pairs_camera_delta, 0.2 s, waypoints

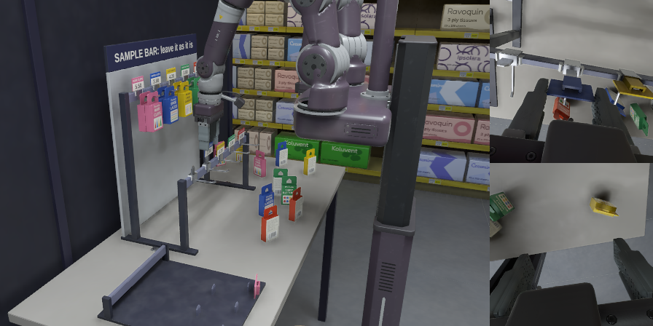R 236 -193 1689, -1 94 35, 36 -32 88, 94. L -107 -60 1303, -5 93 36, 36 -32 88, 53. Base. Camera 1480, 1 -94 -35

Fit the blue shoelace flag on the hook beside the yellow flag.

R: position x=+0 y=+0 z=+0 rotation rx=+0.1 ry=+0.0 rz=+0.0 | L: position x=+0 y=+10 z=+3 rotation rx=+0.1 ry=+0.0 rz=+0.1 grip=-10
